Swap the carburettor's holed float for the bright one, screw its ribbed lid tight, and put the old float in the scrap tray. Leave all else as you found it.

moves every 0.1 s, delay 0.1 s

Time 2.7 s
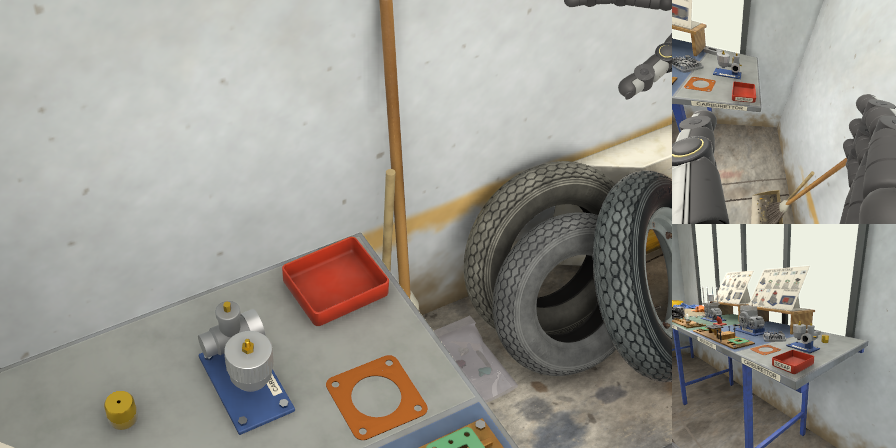C547 R596701529405523479474476594152t500408676i530590678m500590678r470590678e649570542

hold
Ri500503499r500503499
Ri500513494r500513494
Ri500520490r500520490
Ri500528483r500528483
Ri500522485r500522485
Ri500512491r500512491
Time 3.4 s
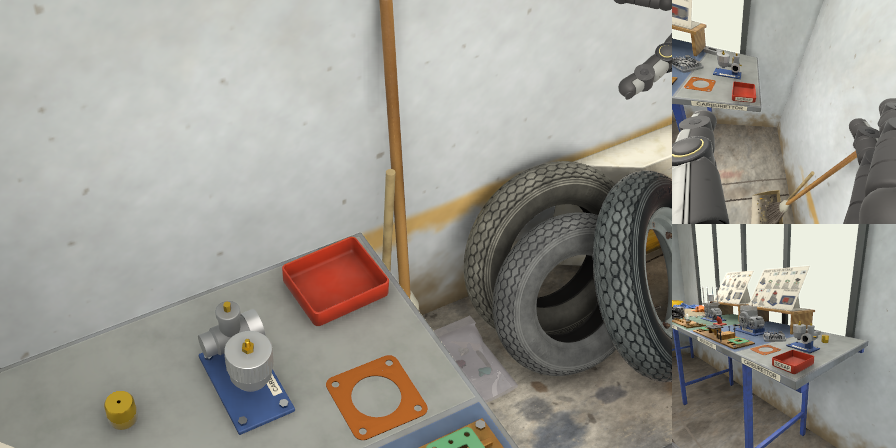C547 R596701529405523480474476594152t500407676i530615665m500590678r470615665e649570542

Ri500506495r500506495
Ri500503497r500503497
hold
R498500498499500499500t500504500m500497500
R496500496498501498500t500507500m500493500
R491500492497501496500t500510500m500490500
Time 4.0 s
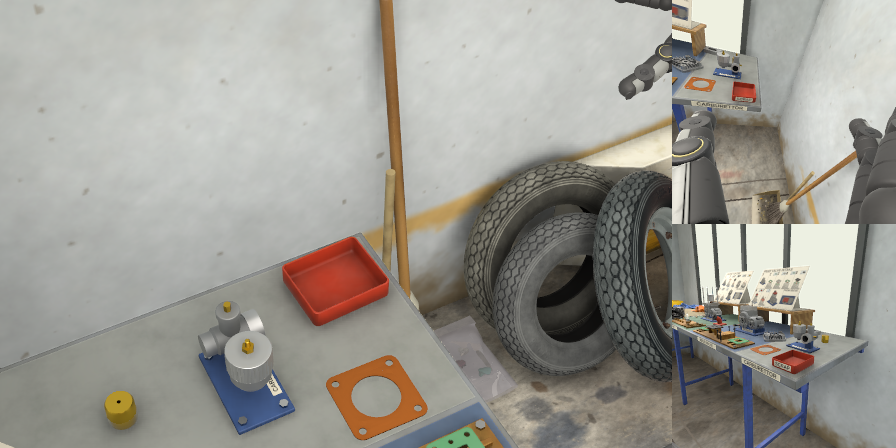C547 R596701528405523479474477594152t500408676i530621660m500589678r470621660e649570542

R487500488495502494500t500510500m500490500
R481500483492503491500t500510499m500490499
R476501478489505488500t500508499m500490499
R470501473488506486500t500507500m500489500
R466501470487507484500t500506500m500489500
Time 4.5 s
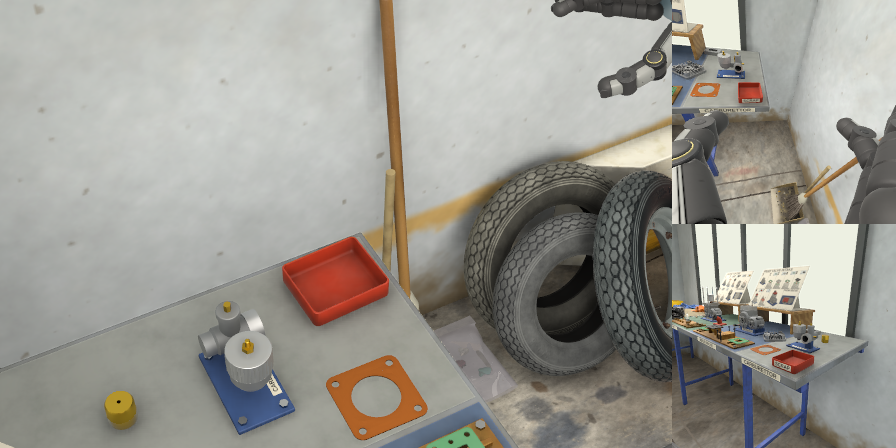C547 R588701522407532481477491597126t500423676i530621660m500573678r470621660e641564539

R465501469486507483500t500507500m500489500
R465501468486508483500t500507500m500489500
R465501469487509484500t500508500m500489500
R465501468487510484500t500508499m500489500
R465501469488511484500t500509500m500489500
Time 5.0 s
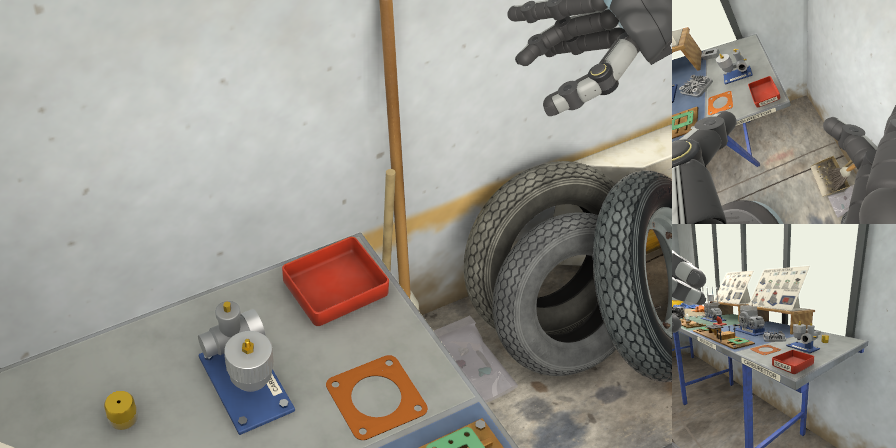C547 R571703507416551483492520598101t500432676i530621660m500556678r470621660e622552529

R465501468488511483500t500509500m500495500
R464501468489512484500t500509500m500496500
R464501469490513484500t500509500
R465501469490513484500t500509500
R465501468490514484500t500501500m500494500e469482463
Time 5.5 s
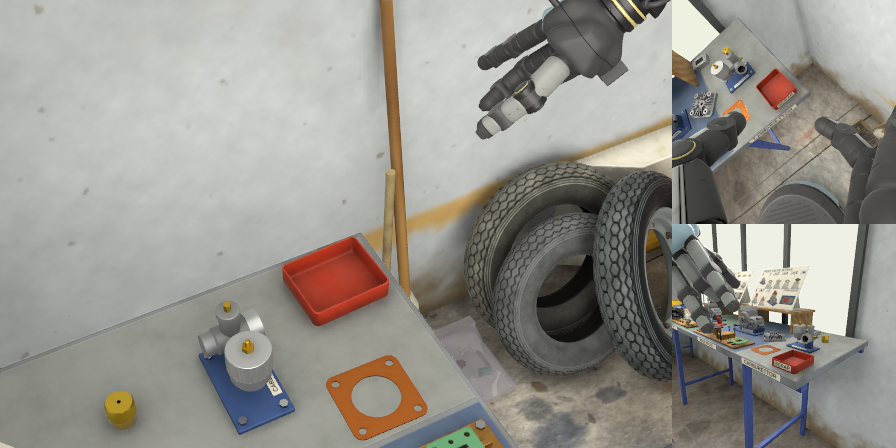C547 R553704492429569486520539590079t500444676i530621660m500547678r470621660e603541513

R464501468491515485500t500511499i500501499m500479497r500501499e470484463
R464502468492515485500t500502500i500504497m500501500r500504497e470486461
R463502469493515485500t500503500m500502500e470488459
R463502469493516485500m500511501e471490458
R464501469494517485500t500501500e470491455
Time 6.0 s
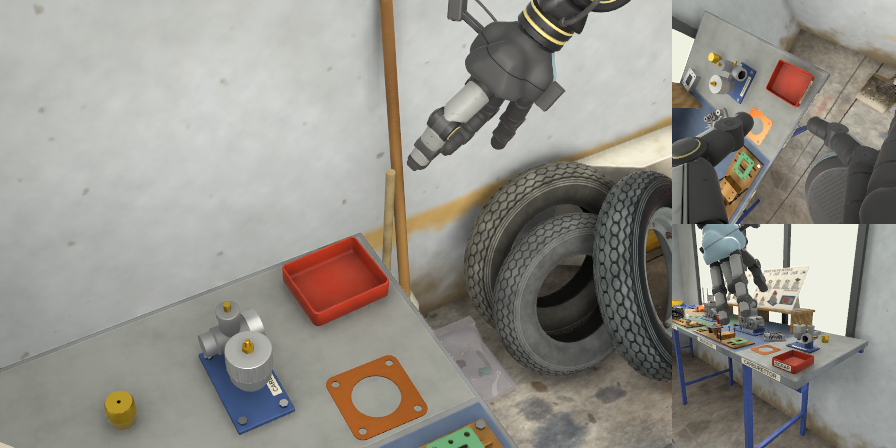C547 R535705476446583489552543573065t500452676i530623659m500540678r470623659e588534495

R464502469495517485500
R466502470496516486500
R468502472497515488500
R470501474497515489500
R468501473498516488500
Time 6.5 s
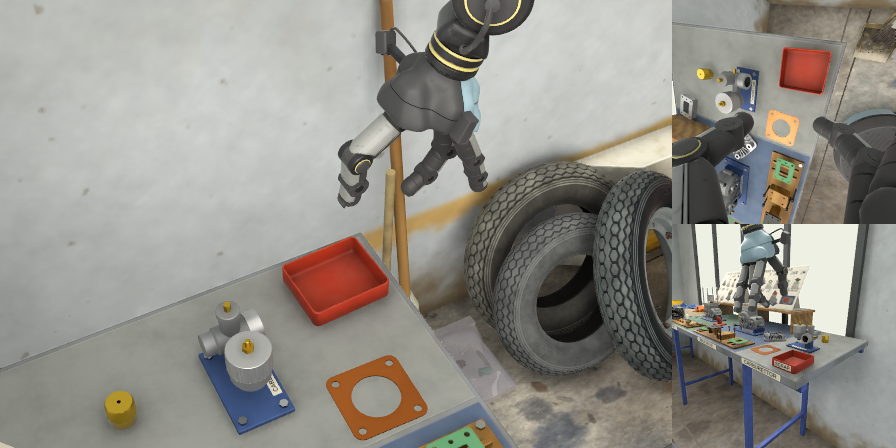C547 R518707461465593493580534550070t500452676i530625657m500545678r470625657e574531472

R465502471499517487500
R463503468500518487500
R464503468500519487500
R467503471500518488500
R470502475500516489500e483520484
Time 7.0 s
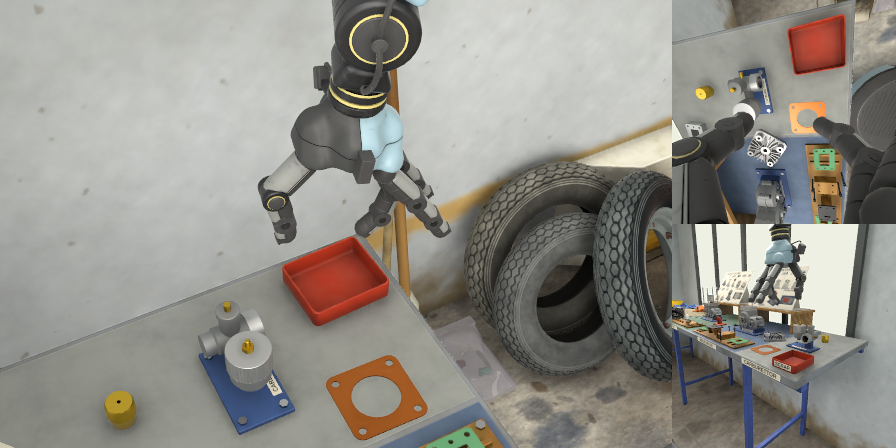C547 R501708446485599497596515522070t500452676i530625657m500545678r470625657e561535449

R475502479501513492500e486520492
R480501484501510494500e490517497
R487501488501507496500e493512498
R492501493500504497500e495509500
R496501496500502499500e498504501
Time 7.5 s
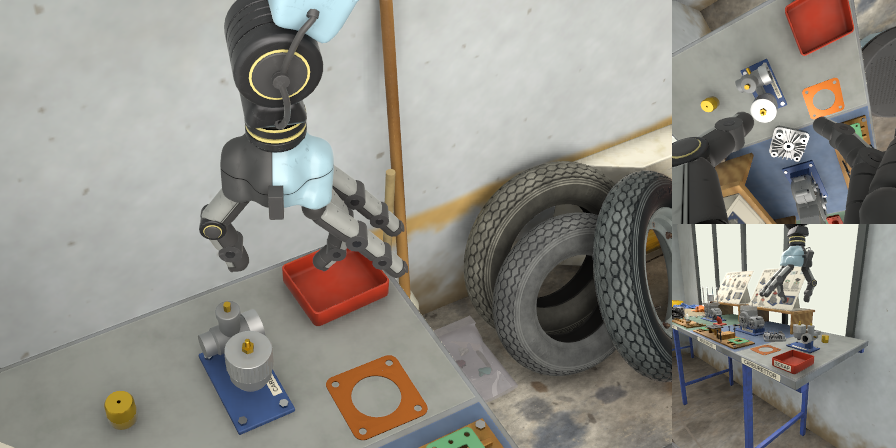C547 R490709437499600500600501500070t500452676i530625657m500545678r470625657e555544444

R499500499
hold
hold
hold
R498503499500502500500
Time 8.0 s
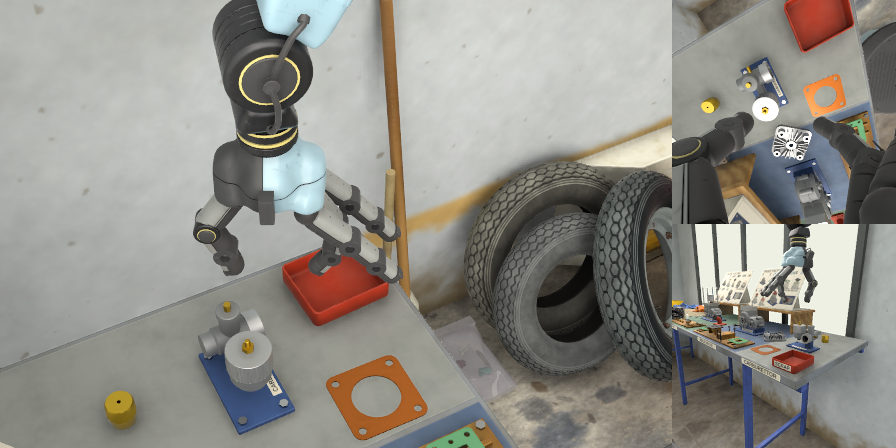C547 R489709436500600500600500498070t500452676i530625657m500545678r470625657e554545445

R497506498500505500500e496507502
R495511495500509500500e494512503
R493516493500513500500e492516503
R490521490500516500500e489522501
R489524489500519500500e488525502
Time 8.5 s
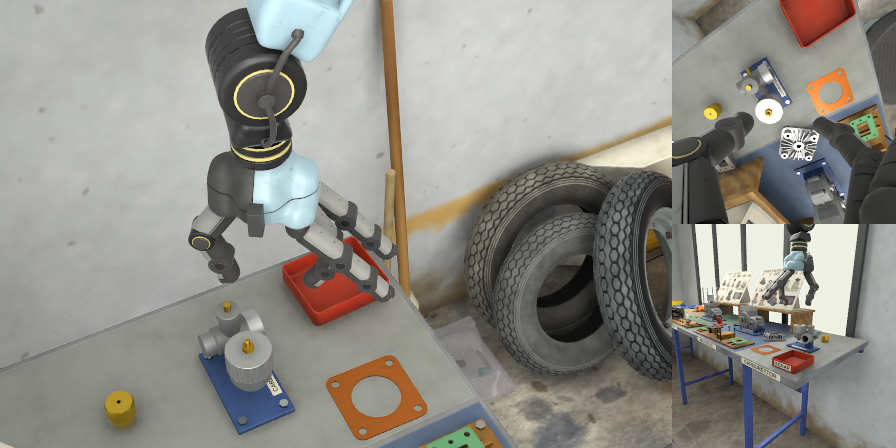C547 R487713434500600500599500487070t500452676i530625657m500545678r470625657e552549445

R489525489500520500500e488528503
R489525490500520501500e489527503
R489522490500518501500e491525502
R491519491500515501500e492522501
R493514493500511500500e495516502
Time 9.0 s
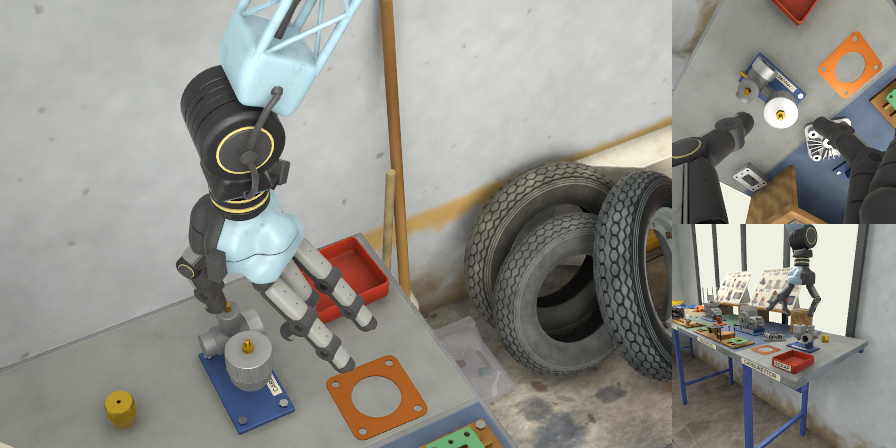C547 R481725429500600500589500455070t500452676i530625657m500545678r470625657e546562447

R496509496500507500500e497510502
hold
R500501499500501501500
hold
R500500500
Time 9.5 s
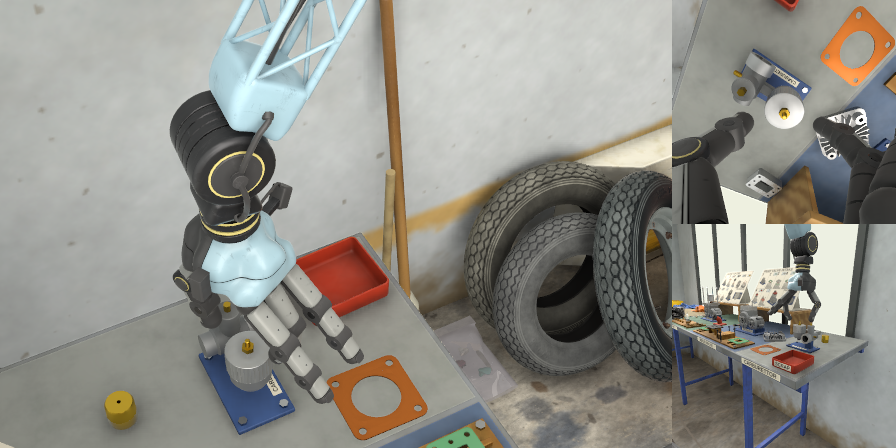C547 R479729427500600500584500445070t500452676i530625657m500545678r470625657e545567447

hold
R500501501t500504500m500497500
R501503501t500506499i500498501m500492499r500498501e500504507
R501506501t500501500i500500499m500499500r500500499e500507510
R501510502t500503500i500501500m500497500r500501500e499511510
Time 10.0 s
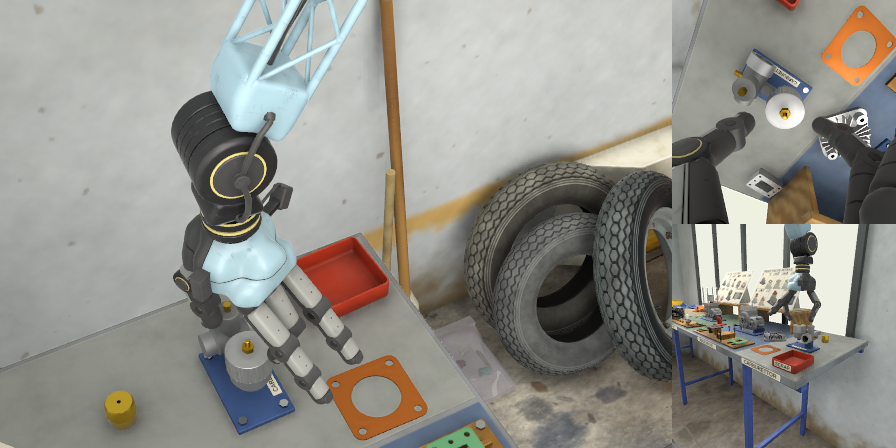C547 R479729427500600500584500445064t500455676i530624657m500542678r470624657e545568448

R500512502t500500501m500501501e498512506
R500515500e497513503
R500515500e496513500
R501514500e497511500
R501511500t500504500m500496500e498507498
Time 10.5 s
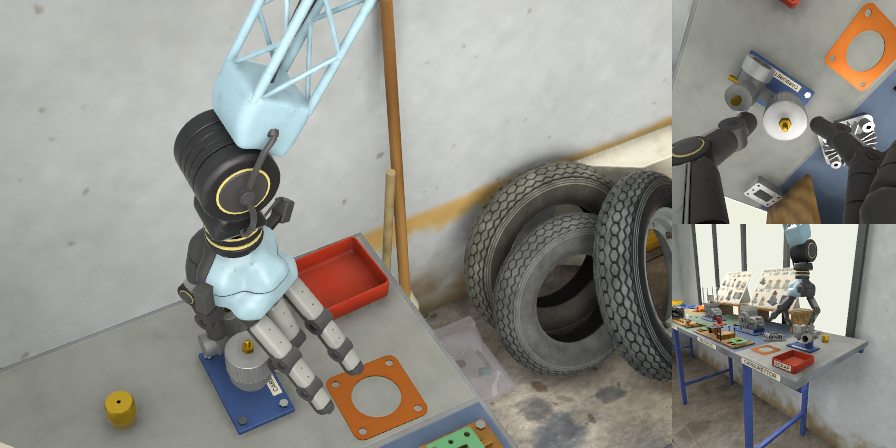C547 R479736428500600500584500445063t500456676i530625657m500542678r470625657e544574450

R501507500t500508500m500493500e498506498
R500504500t500511500m500490500e499503499
R499501500499500500500t500505499m500494499e499502499
Rt500513496i500495504m500480494r500495504
Rt500524492i500493506m500463486r500493506
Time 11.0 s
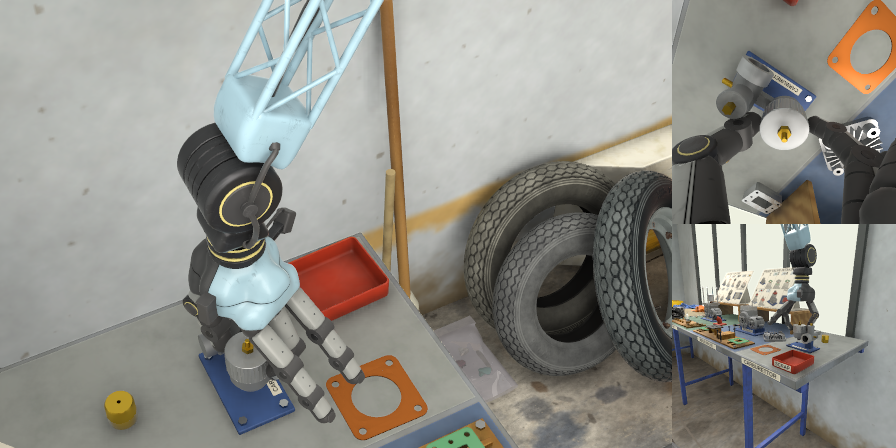C547 R479739428500600500584500445051t500462677i530625657m500536679r470625657e543576450

Rt500530489i500492506m500453480r500492506
R500499500i500492506m500454480r500492506
Rt500531489i500492506m500452479r500492506
Rt500530489i500492505r500492505
Ri500492505r500492505
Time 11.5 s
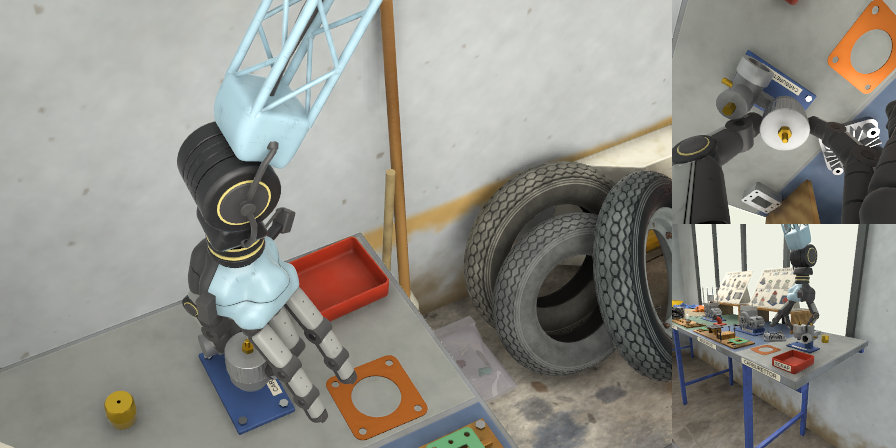C547 R479740428500600499584500445047t500465675i530614665m500535678r470614665e543577450

Ri500492505m500453480r500492505
Ri500492505r500492505
R500498500i500492505m500454480r500492505
Rt500529490i500491504r500491504
hold
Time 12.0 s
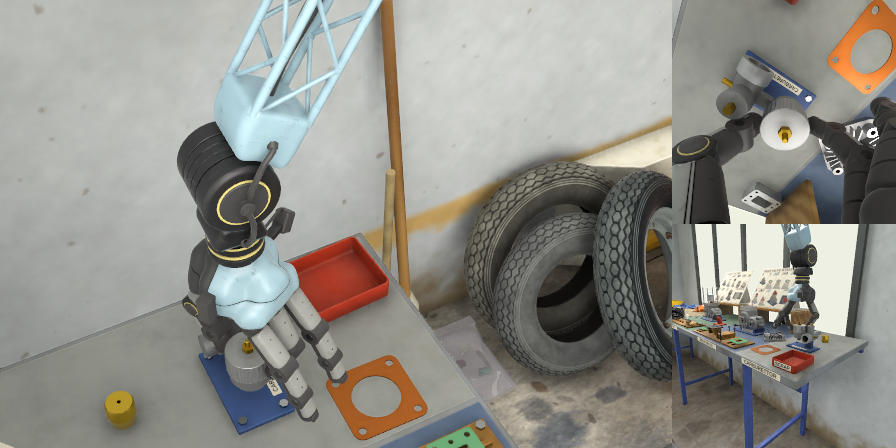C547 R479740428500600499584499445047t500465675i530602673m500535678r470602673e543577450

hold
R500497500501494500500
R499497499501486500500
R499497499500473500500
R500497499499461500500
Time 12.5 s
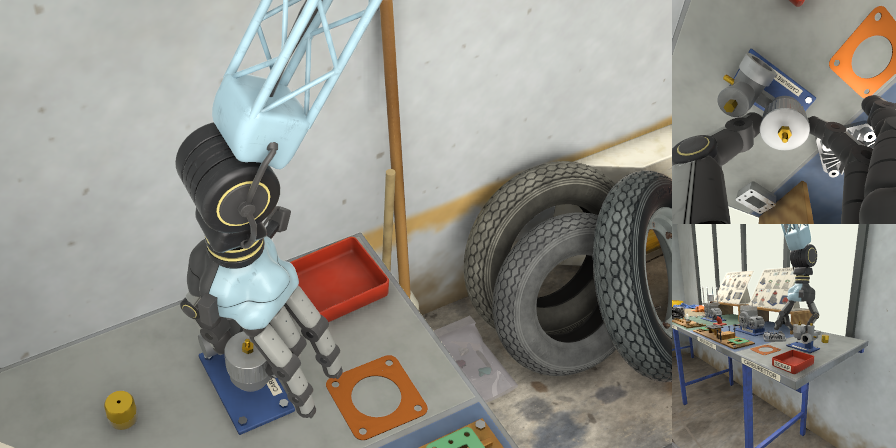C547 R479739428501600500588500453047t500465675i530595676m500535678r470595676e543577450

R500497499499453501500
R500497499500450501500i500499501m500455481r500499501
R500497499500450501500t500525492m500460485
R500497499500451500500t500523493m500463487
R501498499499451500500t500521494m500466488e507517529
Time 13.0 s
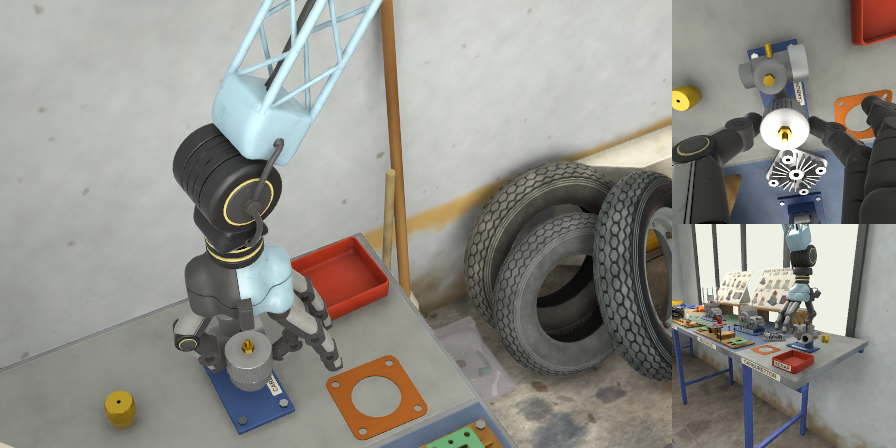C547 R479739428500600500596500528047t500465675i530595676m500535678r470595676e545582461

R501498498499449500500t500520494m500467489e512530543
R501498498499449501500t500514497m500477494e516541551
R500498499499451501500t500504499m500493499e515537541
R500498499499454501500t500499500m500500501
R500498499499463501500m500501500
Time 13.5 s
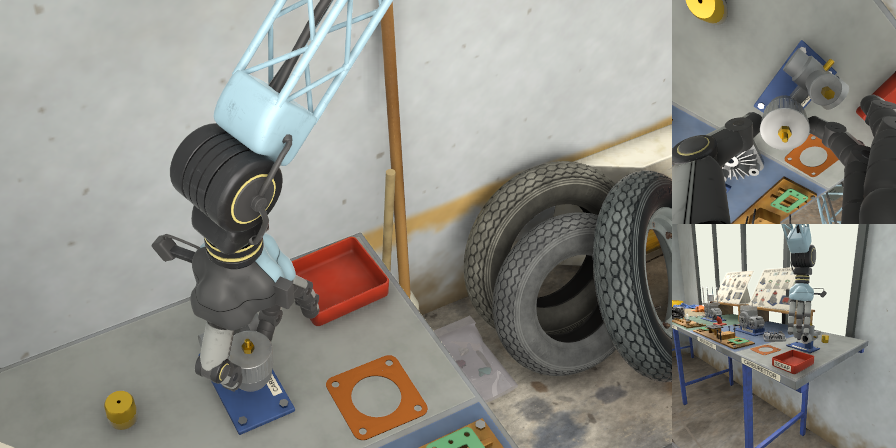C547 R479739428500600500541500591049t500464676i530594676m500536678r470594676e550596479

R500499499500478500500t500499500
R501501500500492500500m500499499
R501501499500498500500t500496500m500502499
R501500500t500492500i500512494m500506499r500512494
Rt500492500i500519489m500508499r500519489
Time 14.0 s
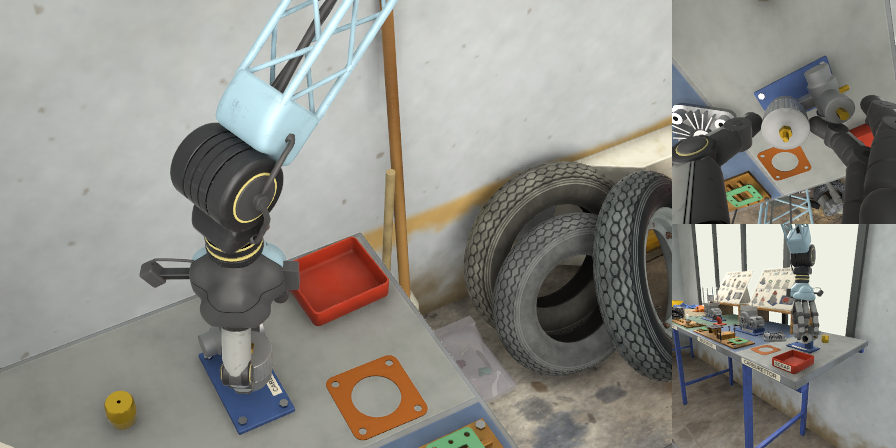C547 R479739428500600500506500600053t500462676i530594676m500539678r470594676e552599482

Ri500523486m500505500r500523486
Ri500518488m500501500r500518488
Rt500498500i500512491r500512491
Ri500506495r500506495
R500501500i500503497r500503497
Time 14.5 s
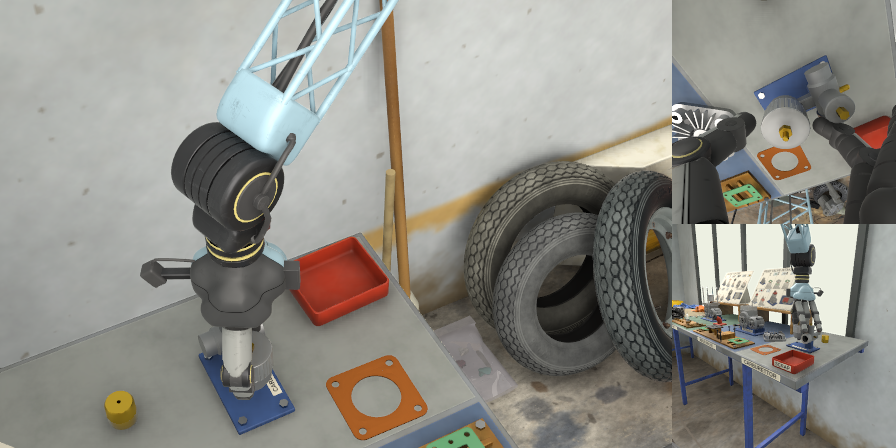C547 R479739428500600500506500600067t500455676i530622660m500544678r470622660e552599482

Ri500504496r500504496
hold
Ri500505496r500505496
Ri500503497r500503497
R501500500500503500500i500503497r500503497
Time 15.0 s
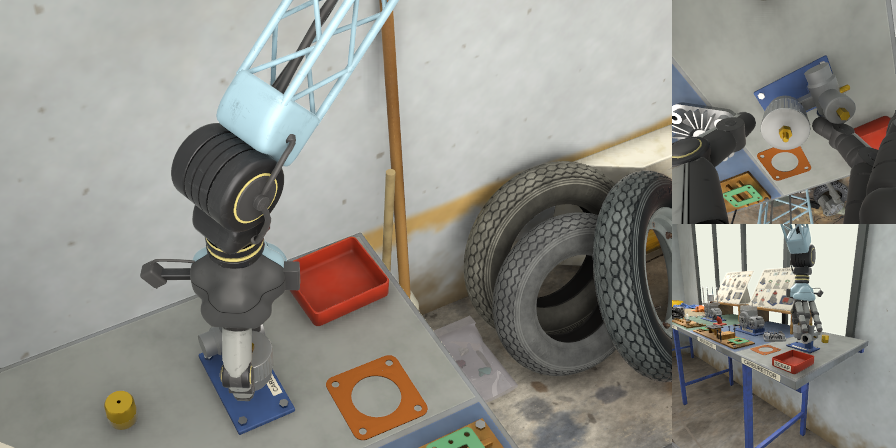C547 R479739428500600500506500600067t500454676i530623658m500544678r470623658e552599482

R501500500500518500500i500501499r500501499e494481485
R501501500500535500500e488467469
R499499500500546500500e488466466
R500499501500548499500
R500499502500547499500
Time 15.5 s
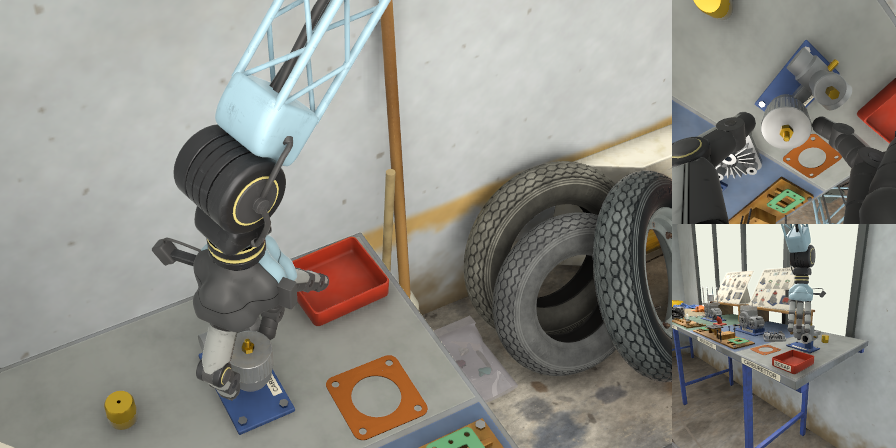C547 R479739427500600500552500585067t500454676i530625657m500544678r470625657e548590473

R500500501500547500500
R500500499501547500500
R500499499501547500500
R500499501500548499500e495488480
R500500501500549500500t500502500m500498500
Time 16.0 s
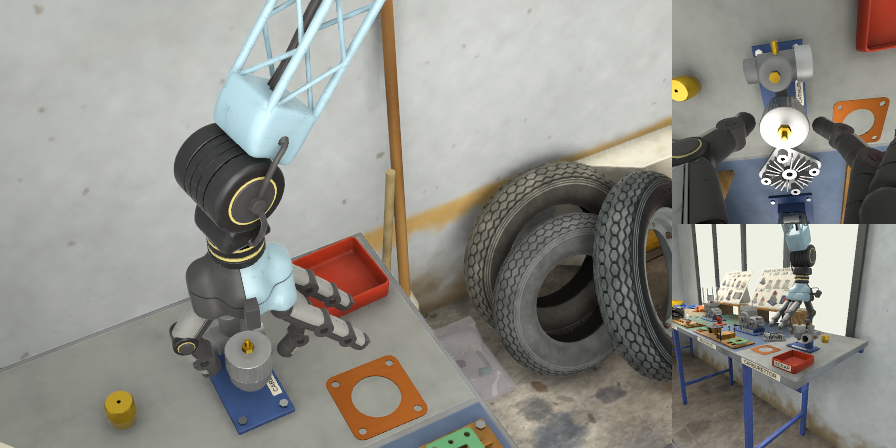C547 R479739428500600500598500520067t500454676i530625657m500544678r470625657e546584465

R499499500500550500500t500505500m500495500
R500500499500549500500t500509500m500491500
R500499500500536500500t500510500m500489500
R500499501501518499500t500506499i500498502m500491499r500498502
R500500500500490499500t500515497i500494505m500477494r500494505
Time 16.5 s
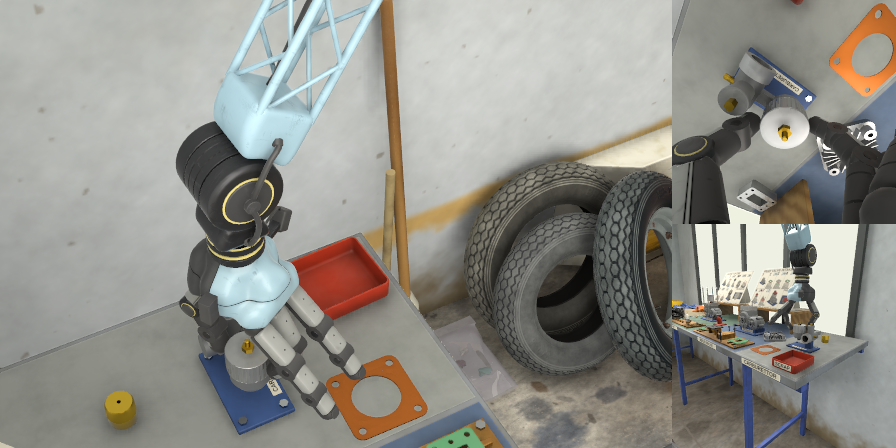C547 R479739428500600500585500447052t500462676i530625657m500537678r470625657e544578456

R500500500500466500500t500525492i500493506m500462486r500493506
R501500501500452500500t500527491i500493506m500458483r500493506
R501500501500449500500t500528491i500492506m500458483r500492506
R500500500500450500500t500526492i500492506m500460485r500492506
R500499501499451501500t500525492i500492506m500462486r500492506
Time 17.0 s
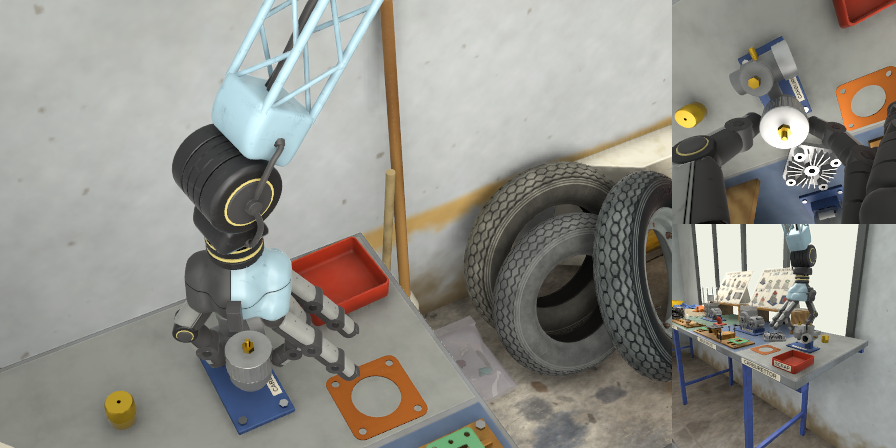C547 R479739428501600500600499507048t500464675i530615665m500535677r470615665e545582462

R500500501499452501500t500524493i500492505m500464487r500492505
R500500500500453500500t500523494m500465488e506515521
R500500500500453500500t500522494i500497502m500466488r500497502e510527532
R500500499500453500500t500516496i500499501m500475493r500499501e515540542
R500500500499454501500t500504499i500501500m500492499r500501500e514536536
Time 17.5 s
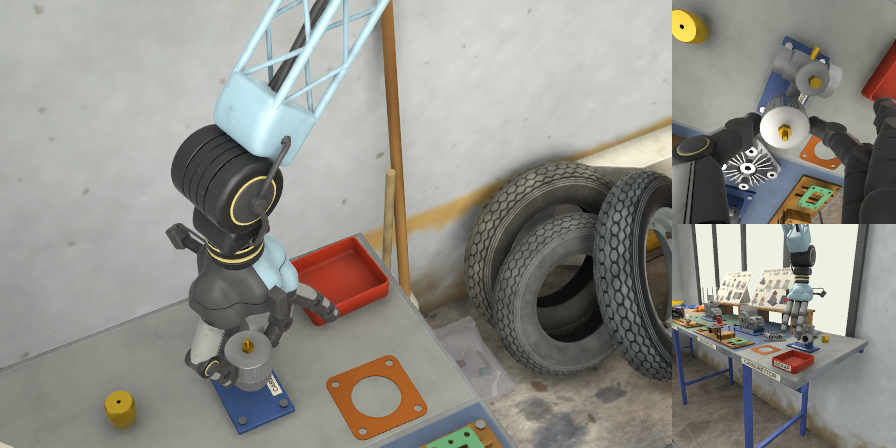C547 R480739428501600500561499579048t500464675i530606671m500535678r470606671e548590473

R500500500499455501500t500499500i500501499m500499500r500501499
R500500500499463501500i500501499m500501500r500501499e506515513
R500500499500478500500t500500499i500502499r500502499
R500501500500502500500t500499500e498496496
R500500499500527500500t500497500m500502500e489471476
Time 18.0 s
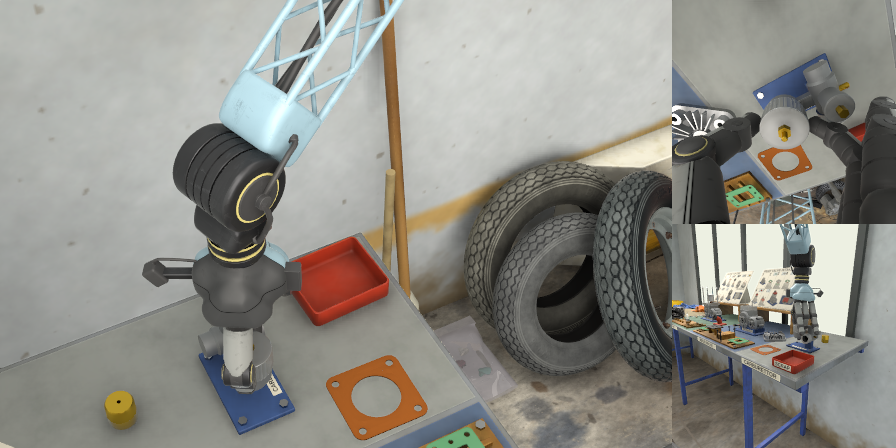C547 R480739428500600500507500600052t500462675i530604673m500537678r470604673e553602485

R500500499500543500500t500492500i500505496m500507500r500505496e484458461
R499499500500548500500t500490500i500513490m500508500r500513490e486462461
R499498501500548500500t500494500i500512491m500505500r500512491
R500498502500547500500
R501499501500547499500
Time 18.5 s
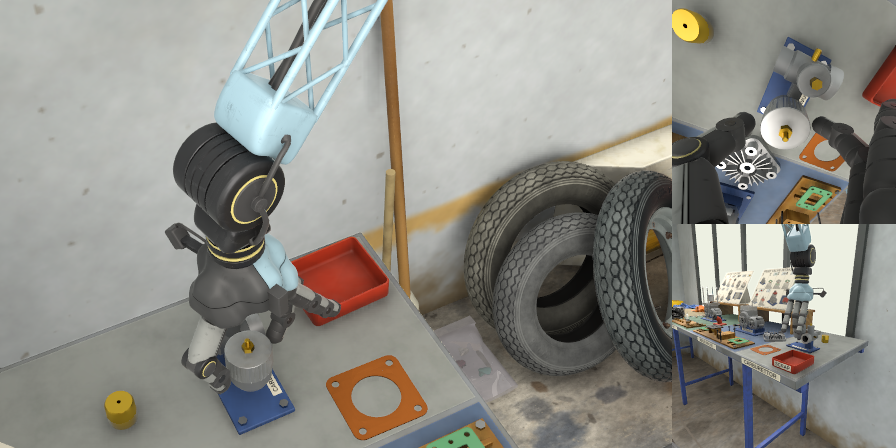C547 R479739428500600500572501569067t500454675i530613666m500544678r470613666e547588471

R500500499500547499500i500505496r500505496e495488481
R500500499500548500500i500505496r500505496
R500500500501549500500i500509492m500499500r500509492
R500500501501550499500t500504500m500496500
R499500500500550499500t500507500m500492500
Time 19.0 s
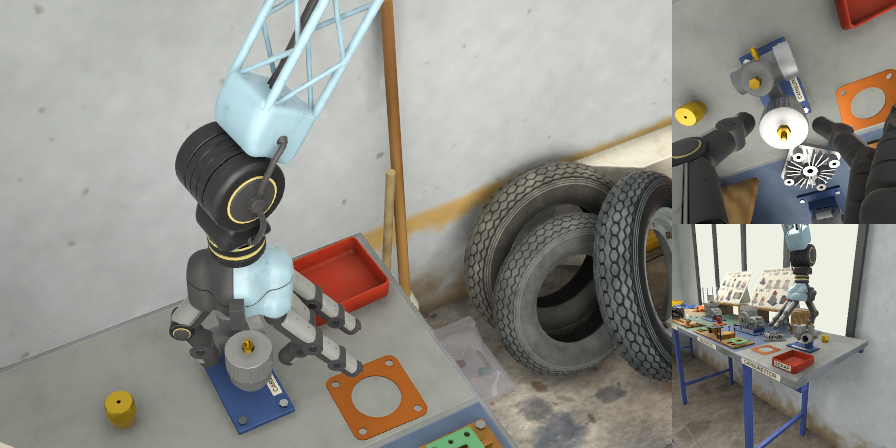C547 R479739428500600500600500492067t500454675i530620661m500544678r470620661e545581462

R500500500500542500500t500510500m500490500
R500499500500526500500t500503500m500496499
R501499500500502500500t500512498i500501499m500482496r500501499
R500500501500475500500t500521494i500498501m500467488r500498501
R501500501500456500500t500530490i500495504m500455481r500495504
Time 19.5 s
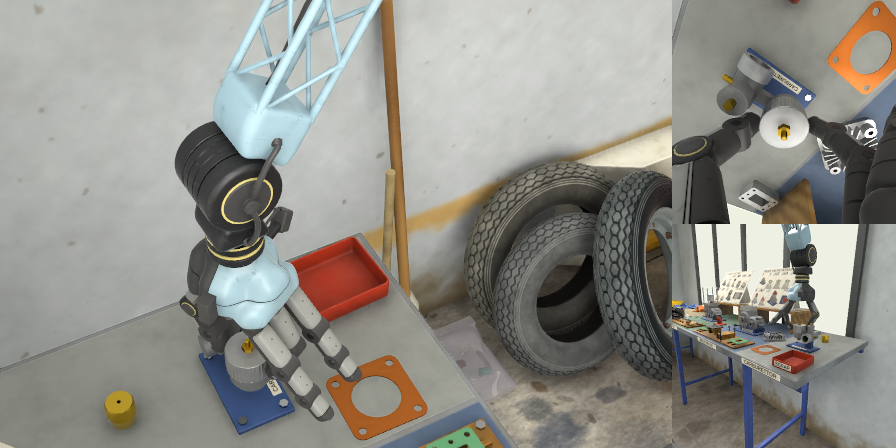C547 R479739428500600499587500451049t500462675i530620661m500535677r470620661e544579456

R500500500500449500500t500528491i500494505m500458482r500494505
R500499500500450500500t500529491i500495503m500458483r500495503
R500499500500451501500t500527492i500496502m500460485r500496503
R500500500500452501500t500526492i500497502m500461485r500497502
R500500500500453500500t500525493i500492505m500462486r500494503
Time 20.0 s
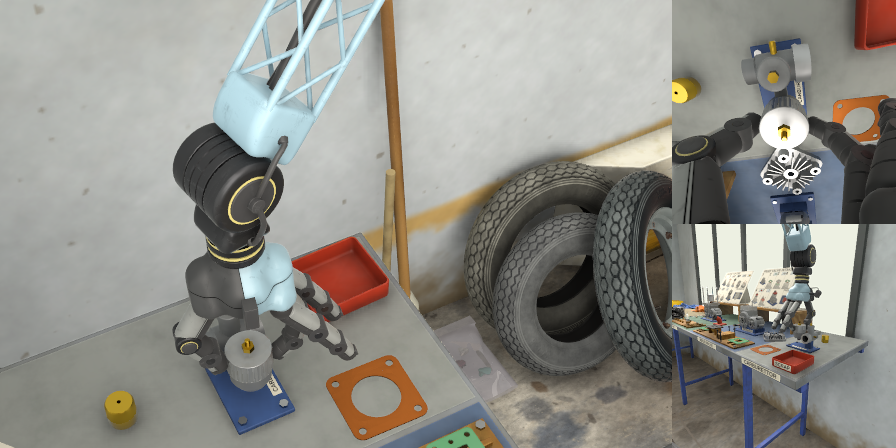C547 R479739428500600500594500534047t500464675i530609669m500534677r470610669e546584466

R500500500500453500500t500524493i500492505m500463486r500497502e508523528
R500500499499453500500t500521494i500496503m500466489r500498501e514534540
R500500500499453500500t500509498i500502499m500484496r500501500e515540540
R500500500499454501500t500499500i500505497m500499500r500501499
R500500499499458501500i500504497m500501500e508519517
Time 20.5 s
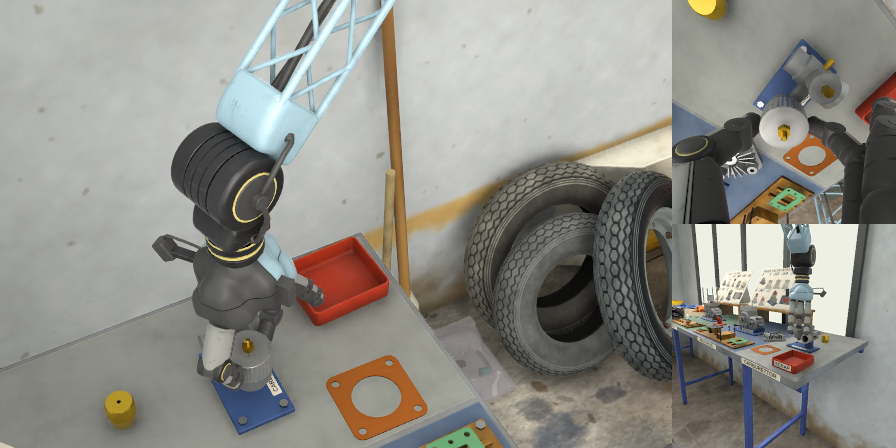C547 R480739428501600500539499592048t500463675i530605672m500535677r470607671e551597480

R500500499499472501500i500505496
R500501500500491500500t500499500m500499500r500506496
R500500500500517500500t500498500i500505497m500500499r500506496e492481484
R501501499500538499500t500494500i500509494m500505500r500509494e485462465
R499498500500548500500t500492500i500516489m500508500r500508494e484455458
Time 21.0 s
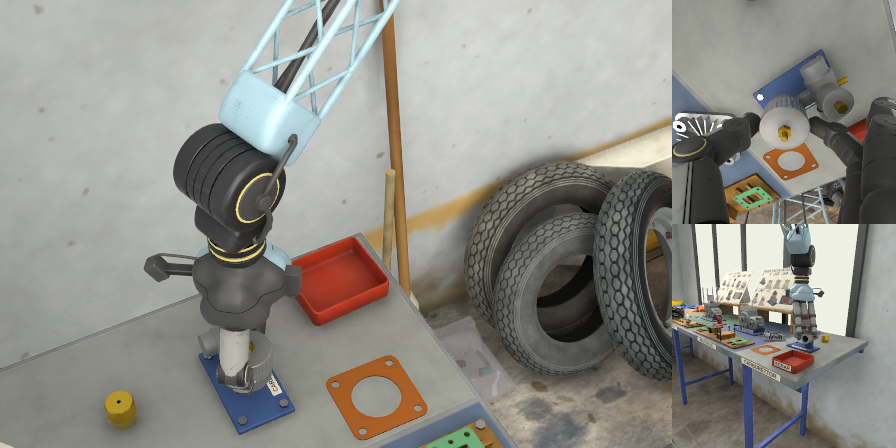C547 R480739428500600500523500597053t500461675i530605672m500537677r470605672e552600483

R499499500500549500500t500494501i500511491m500506501r500515489
R500498501500547500500i500506496r500513491
R501500501500547499500i500508493e495488482
R500500501501547499500t500499500i500507494r500506495
R499499499501548500500i500506495r500507494
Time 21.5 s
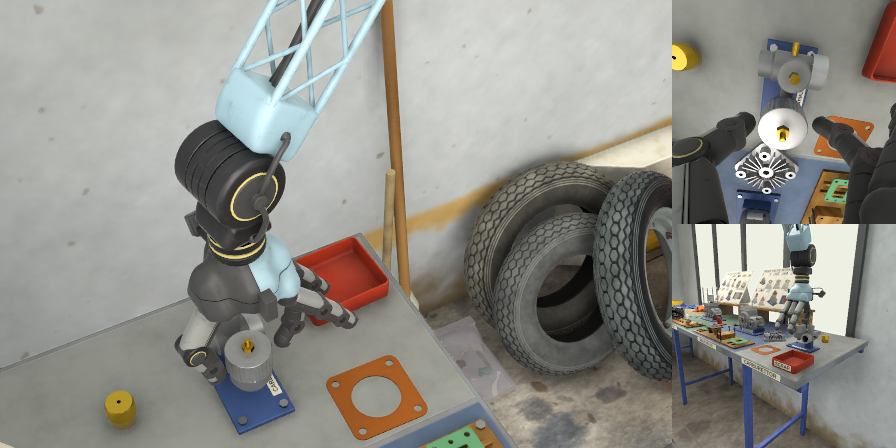C547 R480739428500600499588500548067t500454676i530620661m500544678r470618662e547586469

R500500500501548500500
R500499501500549500500t500503500m500497500
R500500500500550500500t500507500m500493500
R500500500500547500500t500510500m500490500
R500500499500533500500t500502500m500499500
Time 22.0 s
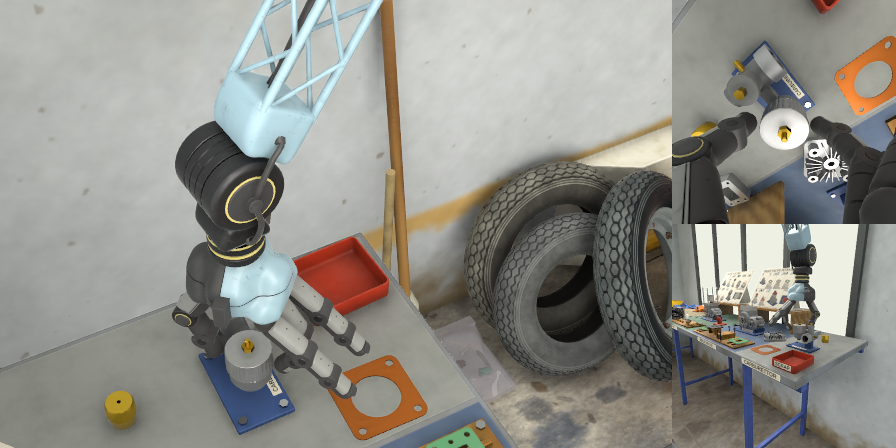C547 R479739428500600500593500464060t500457676i530625657m500540678r470624657e545580459

R500499500500513499500t500509498i500497502m500487497r500498502
R500500500500485499500t500519495i500494505m500471491r500495504
R500500501500462500500t500530490i500493506m500456482r500493506e502507514
R500500500500451500500t500530490i500492506m500456481r500492506e504511521
R500500500500449500500t500528491i500492506m500457483r500492506
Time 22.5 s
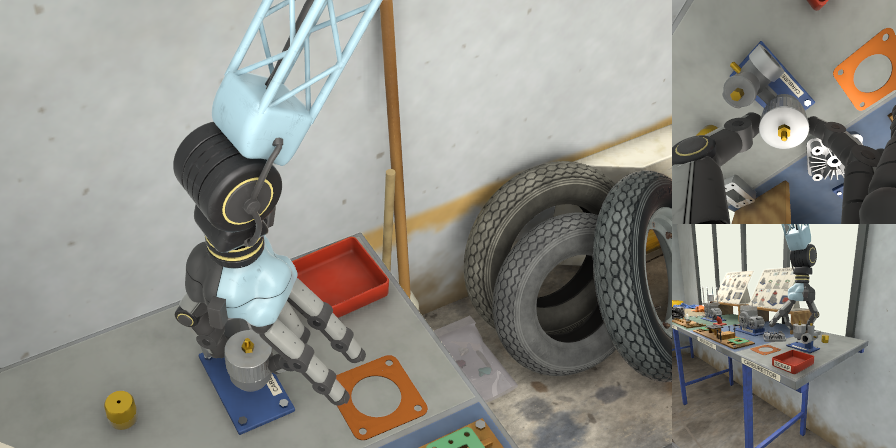C547 R479739428500600500597500476047t500464675i530619662m500534677r470619662e544580458

R500499500500450500500t500526492i500492506m500460485r500492506
R500499500499452501500t500524493i500492505m500462486r500492505
R500500500499453501500t500523493i500492505m500463487r500492505
R501500500499453501500t500522494i500492505m500464488r500492505e506517523
R501500500500453500500i500492505m500465488r500492505e511527533
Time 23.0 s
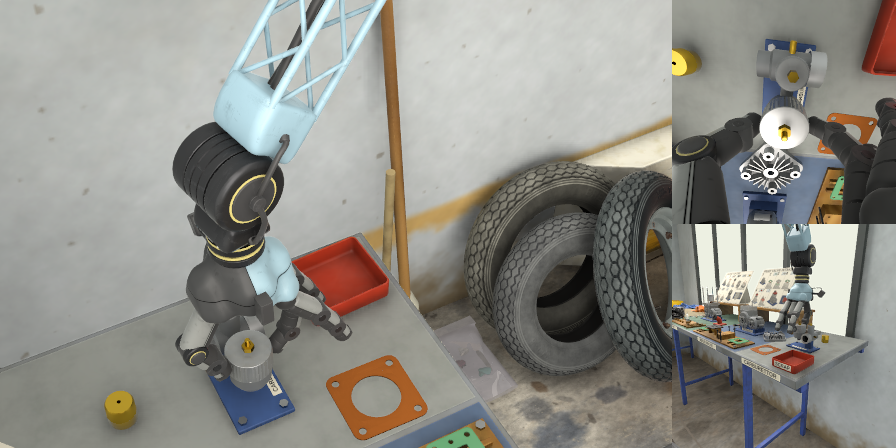C547 R479739428500600500582500557047t500464675i530606670m500535677r470607670e547586469

R500500499500453500500t500513497i500496502m500478494r500497502e515538540
R500500500499454501500t500502499i500503498m500496499r500503498e513535533
R500500500499455501500t500499500i500506496m500500501r500505497
R500500499500466501500i500505497m500501500
R500500499500481500500
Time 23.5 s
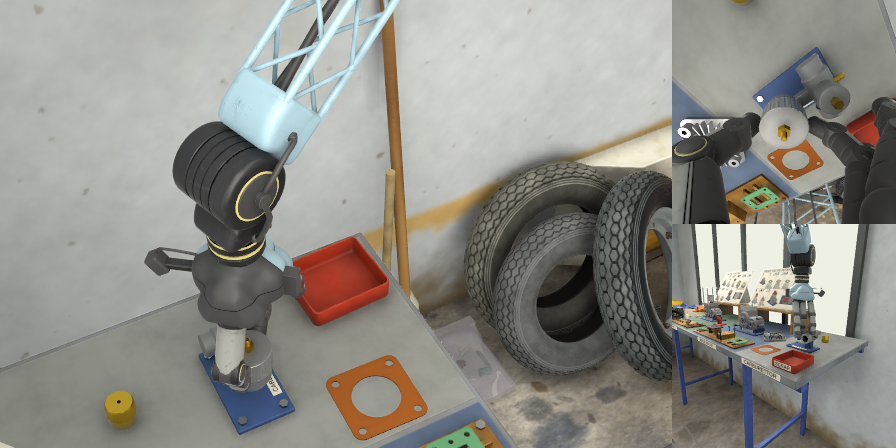C547 R480739428500600500516500599051t500462675i530605671m500537678r470606671e552600483

Rt500499500m500500499r500501499
Rt500496500m500502499
R500500500500500500500t500491500i500508495m500507500r500508494
Ri500513491r500513491
Rt500495501i500514490r500513491
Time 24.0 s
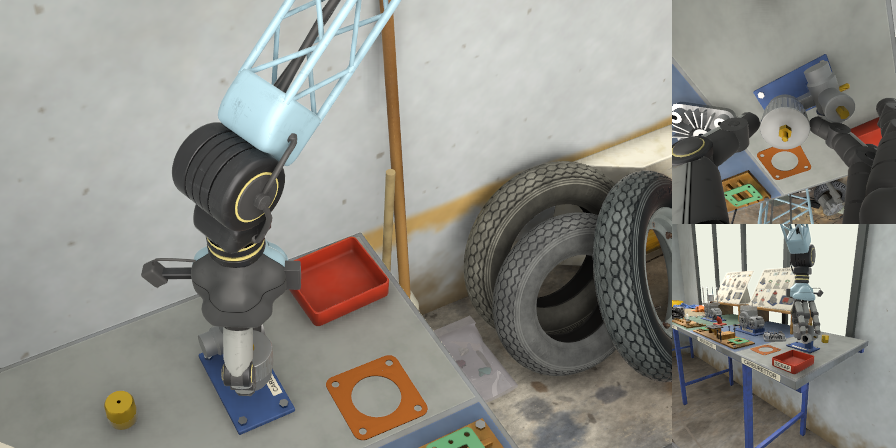C547 R479739428500600500506500600060t500458675i530610668m500541678r470610668e552601484

R500500500500506500500i500510492r500510492e499495497
R500500500500523500500i500506495r500506495e491477480
R501500500500539500500i500504497e485459462
R499498499500547500500e485458457
R500499500500548500500r500501499
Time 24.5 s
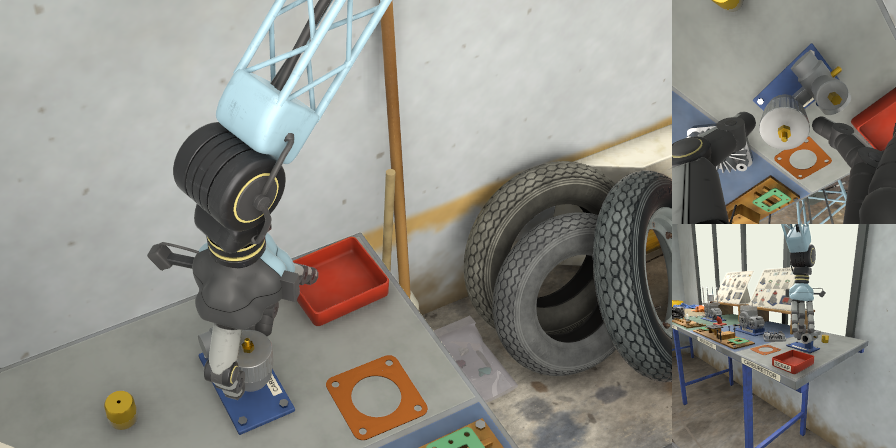C547 R480739428500600500541500591067t500454676i530625657m500544678r470624658e549592476

R499499501500548500500
R500500502500548499500i500501499e495489482
R500500500500549499500
R500500499501549499500
R500499500501549500500i500502498
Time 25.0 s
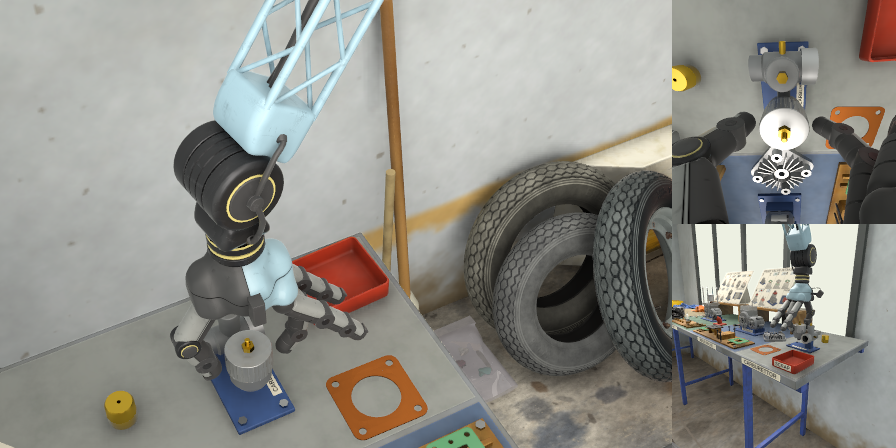C547 R479739428500600499596500529067t500454676i530623658m500544678r470624657e546583464

R500499500500549500500t500504500m500497500
R500500500500550500500t500507500m500493500
R500500500500545500500t500510500i500502498m500490500
R499499500501529500500t500505500m500490500
R500500500500507500500t500506500m500495500
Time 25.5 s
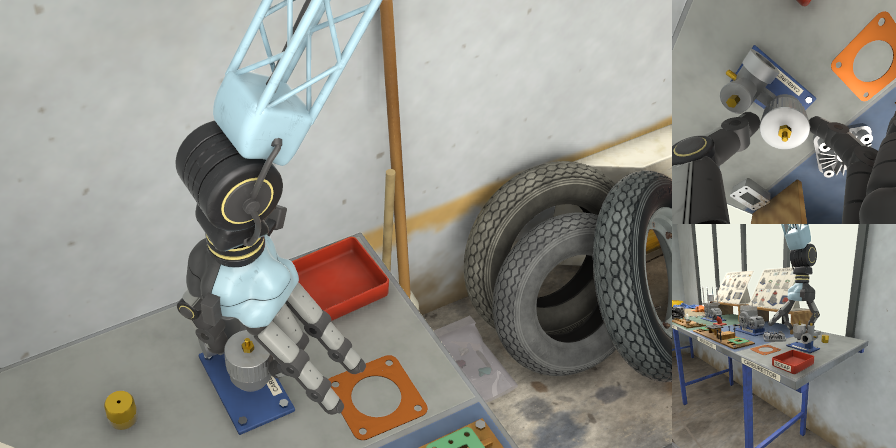C547 R479739428500600499586500450053t500461676i530622659m500537678r470624657e544578455

R500500500500480500500t500508498i500501499m500489498r500499501e501503506
R501500501500460500500t500519494i500498501m500472491r500493506
R501500500500450500500t500528490i500495504m500458483
R501500500500449500500t500525492i500493506m500462485r500492506
R501499501500450500500i500494504m500463486r500492506
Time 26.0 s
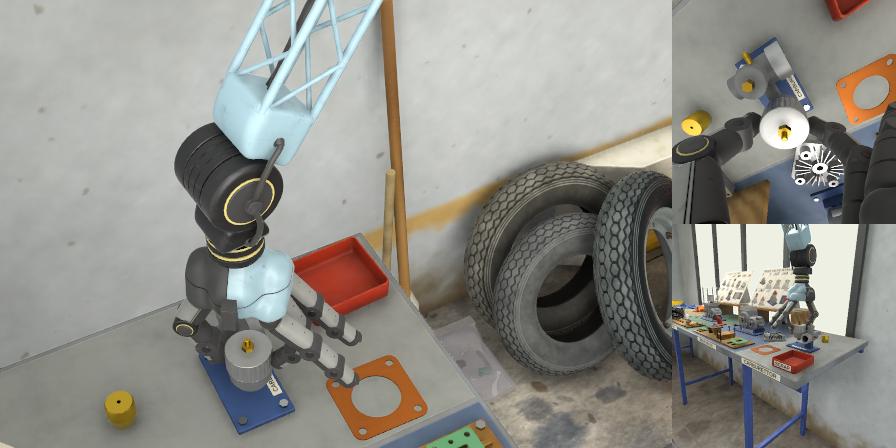C547 R479739428500600500600500497048t500464675i530615665m500535678r470619662e544580458

R501499500500451500500t500523493i500495503m500465488r500492506e507518530
R501500500500451500500i500496503m500466488r500492505e511530542
R501500500499451500500t500522494i500492505m500467489r500492505e515540549
R501500500499451500500t500519495i500493504m500470491r500493504e518548549
R500499500499453501500t500509498i500499501m500486497r500500501e517544540
